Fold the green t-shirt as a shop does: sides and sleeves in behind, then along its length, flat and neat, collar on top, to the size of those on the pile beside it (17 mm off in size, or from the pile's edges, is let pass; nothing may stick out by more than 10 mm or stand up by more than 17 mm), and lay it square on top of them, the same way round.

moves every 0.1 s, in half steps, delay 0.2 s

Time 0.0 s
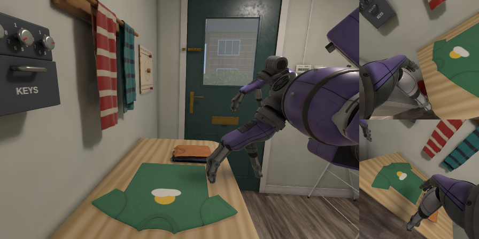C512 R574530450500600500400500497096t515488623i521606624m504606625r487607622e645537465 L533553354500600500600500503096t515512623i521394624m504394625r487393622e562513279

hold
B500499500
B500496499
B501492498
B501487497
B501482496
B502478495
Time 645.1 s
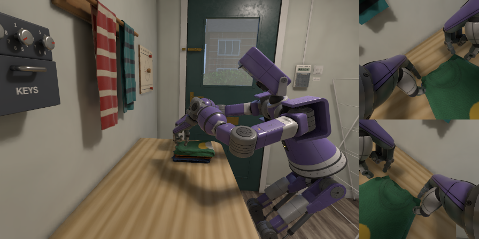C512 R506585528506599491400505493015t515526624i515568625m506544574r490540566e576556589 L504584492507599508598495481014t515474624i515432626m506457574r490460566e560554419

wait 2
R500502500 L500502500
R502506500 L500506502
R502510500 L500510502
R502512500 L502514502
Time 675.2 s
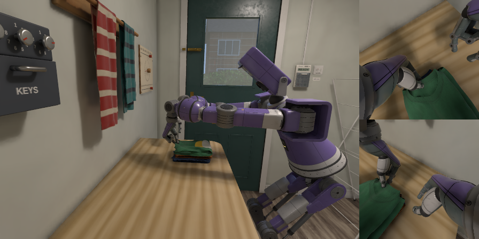C512 R497582544527591468404522481014t515526624i515567625m506543575r490540566e575552588 L497588510555583509583446490000t515461625i516447626m507455563r490457556e554539464

R497506482494520479500 L500494498504496499500
R497506482494518479500 L502494500504498499500
R499506484494516481500 L502494498504498499500
R499506486495514483500 L500496498504498499500
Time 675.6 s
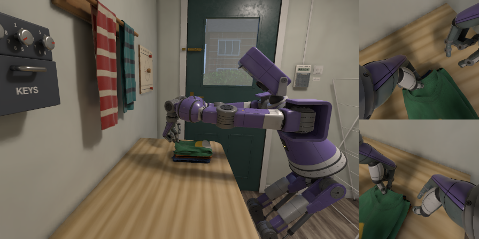C512 R496583539536584459407537493014t515526624i515567625m506543575r490540566e571551583 L497587511555582512583445491000t515461625i516447626m507455563r490457556e554539461

R497504486495514485500 L500496500
R498502490495512487500 L500496500502498500500
R498502490496508491500
R499502494498506492500 L500498500
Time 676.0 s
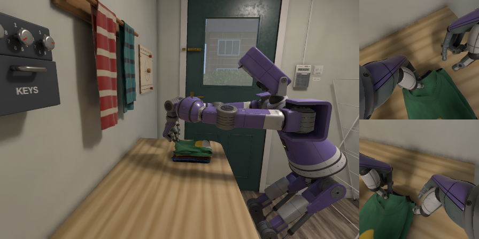C512 R496584536542577451413549501014t515526624i515567625m506543575r490540566e569550578 L497586510555582515583445490000t515461625i516447626m507455563r490457556e554539459

R499502496499504494500 L502498500502500500500
hold
R500500500500502500500
hold
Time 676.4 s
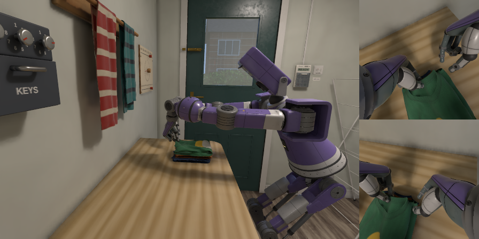C512 R496584534544573448416554505014t515526624i515567625m506543575r490540566e567550575 L498585510555582516583445491000t515461625i516447626m507455563r490457556e554539458

hold
hold
R499502496498494502500
R499504494497488505500
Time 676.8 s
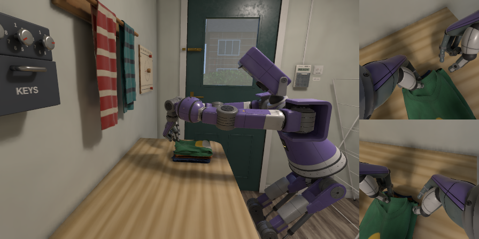C512 R496584534544573447416554505014t515526624i515567625m506543575r490540566e568550576 L498585510556581517583445490000t515461625i516447626m507455563r490457556e553539458

R498508492495480505500
R498508490493476507500
R497508486493474507500
R497510486494472509500
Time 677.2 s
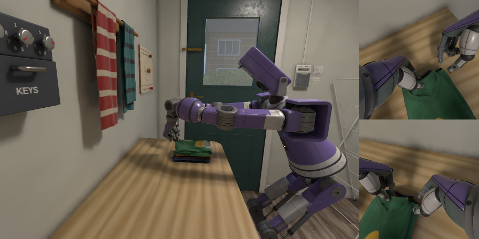C512 R496585533546573450415552497014t515526624i515567625m506543575r490540566e567550574 L498585510556582517583445490000t515461625i516447626m507455563r490457556e553539458

R497510486494474509500
R500508488493478507500
R500506488495482505500
R500506490497486505500
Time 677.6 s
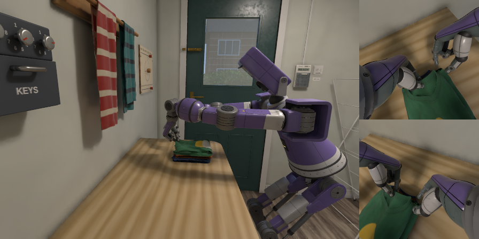C512 R496587531551574455414546478014t515526624i515567625m506543575r490540566e565550569 L498585510556582517583445490000t515461625i516447626m507455563r490457556e553539458

R500506490499490504500
R500506492
R504506491500498500500
R508506490
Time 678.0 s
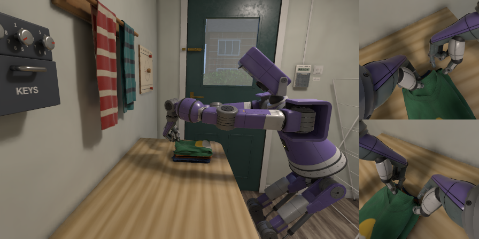C512 R496589529553574459416542467014t515526624i515567625m506543575r490540566e564550565 L498585510556582517583445490000t515461625i516447626m507455563r490457556e553539458

R511504492
R511502494e510508520
R511502496e510504522
R512500498e508506519
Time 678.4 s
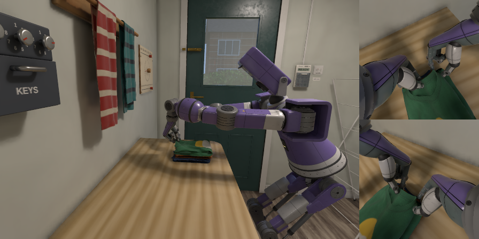C512 R497590527553574460416542467014t515526624i515567625m506543575r490540566e564552567 L498585510556581517583445490000t515461625i516447626m507455563r490457556e553539458

R512500498
R512500498
R512500498
R512500498
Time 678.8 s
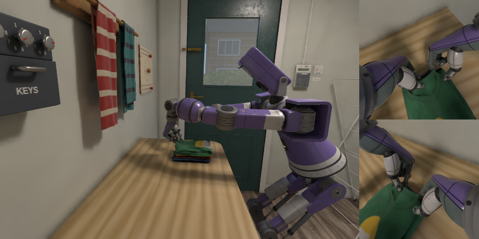C512 R500590526553574460416542467014t515526624i515567625m506543575r490540566e566553571 L498585510556581517583445490000t515461625i516447626m507455563r490457556e553540458

R510500500
R510500500
R508500500
R506500501
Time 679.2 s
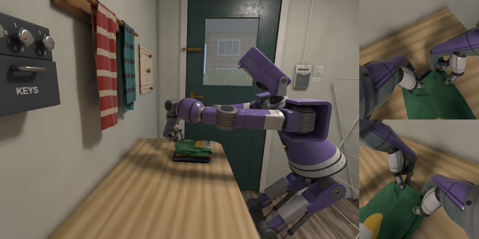C512 R502590526553574460416542467014t515526624i515567625m506543575r490540566e568555574 L498585510556581517583445490000t515461625i516447626m507455563r490457556e553539458

R506500501
Rt500502500i500498500
R500500500t500504500i500496500
R496500499t500504500i500495500
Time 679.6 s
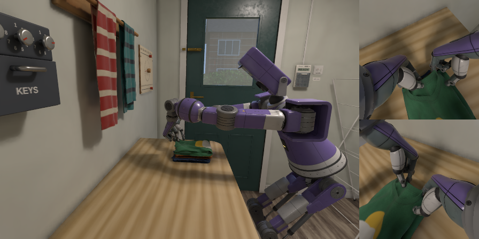C512 R504590526553574460416542467014t515526624i515567625m506543575r490540566e569556575 L498585510556581517583445490000t515461625i516447626m507455563r490457556e553539458

R494502499t500504500i500495500
Rt500503500i500495500
R496502503t500503500i501495500
R494502503t500503500i501495500
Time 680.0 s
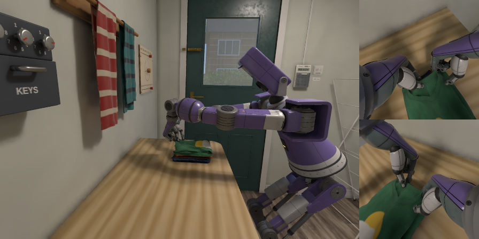C512 R503590526553574460416542467007t515531624i515562625m506543575r490540566e568556575 L498585510556582517583445490000t515461625i516447626m507455563r490457556e553539458

R494502501t500503500i501495500
R496502499t500504500i500495500
R496502499t500504500i500495500
R496502499t500504500i501495499
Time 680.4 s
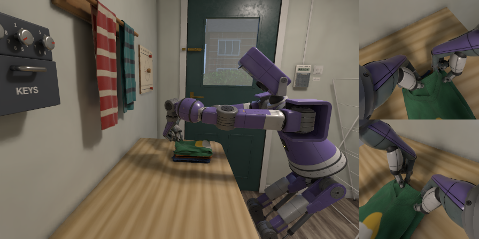C512 R502590526554574460416543467000t515534624i516556626m506543575r490540566e568555574 L498585510556582517583445490000t515461625i516447626m507455563r490457556e553539458

Rt500504500i501494498
Rt500505500
Rt500506500
Rt500504499i500498500
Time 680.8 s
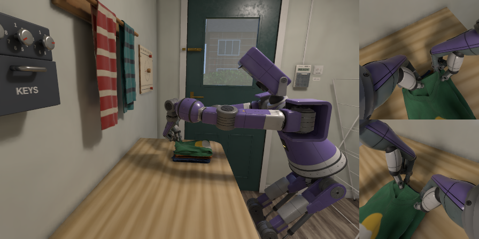C512 R501591526554574460416543467000t515537625i517552626m506543575r490540566e567555573 L498585510556582517583445490000t515461625i516447626m507455563r490457556e553539458

Rt500509497i501493498m500500498r500500499
Rt501513495i502488496m500500497r500500497
Rt501515495i502486495m500500497
Rm500500497r500500497
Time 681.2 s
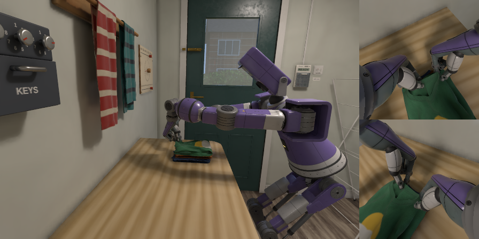C512 R501591526553574460416542467000t515538625i516552626m506543574r490540566e567555573 L498585510556581517583445490000t515461625i516447626m507455563r490457556e553539458

Rm500500497r500500497
Rm500500497
Rm500500497r500500497
R498500500m500500497
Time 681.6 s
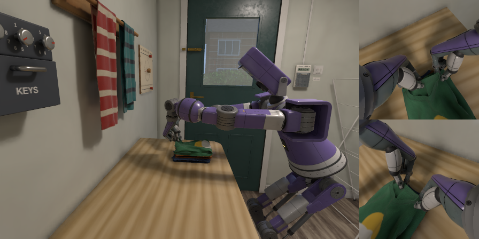C512 R502591526553574460416542467000t515537625i517551626m506543570r490540561e567555573 L498585510556582517583445490000t515461625i516447626m507455563r490457556e553539458

R498498500m500500497r500501497
R498494500m500500497
R498492502m500500497r500501498
R498492502m500501498r500501498
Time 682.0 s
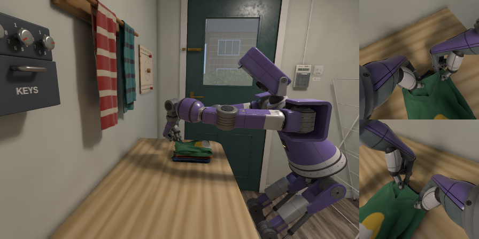C512 R501591526554574460416543467000t515537625i517551626m506543566r490541558e567555573 L498585510556581517583445490000t515461625i516447626m507455563r490457556e553539458

R497492505
R497492505m500501499r500501499
R495492505
R494492503
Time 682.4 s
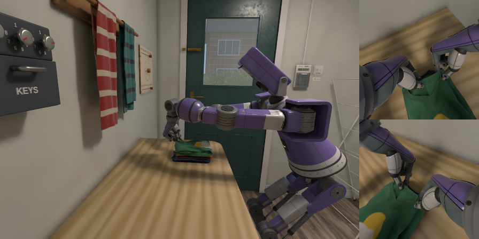C512 R501589527553574460416543467000t515537625i517551626m506544563r490542556e567554572 L498585510556582517583445490000t515461625i516447626m507455563r490457556e553539458

R494492503
R495494505
R495496505
R495496505
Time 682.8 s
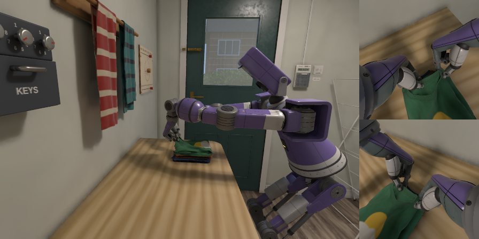C512 R500587528553574460416542467000t515537625i517551626m506545563r490543556e566552571 L498585510556582517583445490000t515461625i516447626m507455563r490457556e553539458

R495498505
R497498505
hold
hold
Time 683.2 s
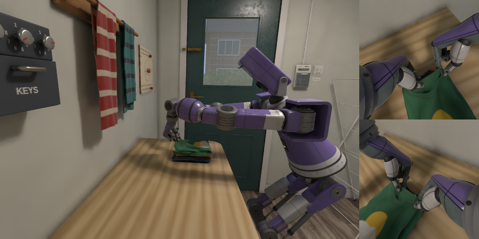C512 R499587529553574460416542467000t515537625i517551626m506545563r490543556e565551570 L498585510556582517583445490000t515461625i516447626m507455563r490457556e553539458

hold
L502498500t501486495i502513495r500500501
L504498499t501497498i501503498m500501505r500502504
L506496499t501509499i499488501m500499507r500503507
L506496501t500513499i498484500m500501510r500501506
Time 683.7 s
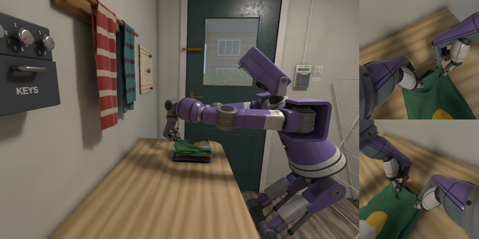C512 R499586529553574460416542467000t515537625i517551626m506545563r490543556e565551570 L498585510555582517583445490000t515461625i516447626m507455563r490457556e553539458

L506496501t500514500i498486500r500500506
L506498499t500507500i500494499r500500504
L506496499i500499499
L504496499
